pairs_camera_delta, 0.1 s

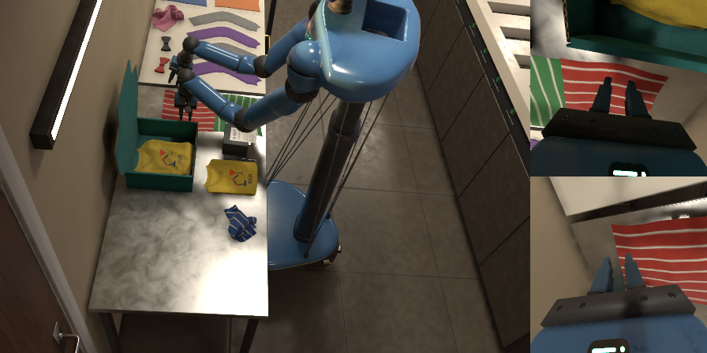R -416 -437 2233, -46 54 70, 89 28 37, 24. L -350 -264 2156, -14 61 78, -99 -8 -11, 27. Base. Camera 1653, 13 -60 -79

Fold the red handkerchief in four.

R: position x=+19 y=+6 z=+14 rotation rx=+0.1 ry=+4.1 rz=-3.1 grip=+40 | L: position x=+2 y=+2 z=+4 rotation rx=+0.4 ry=+0.4 rz=-0.2 grip=+35 | base forward=+0 left=+0 turn_left=+0.0
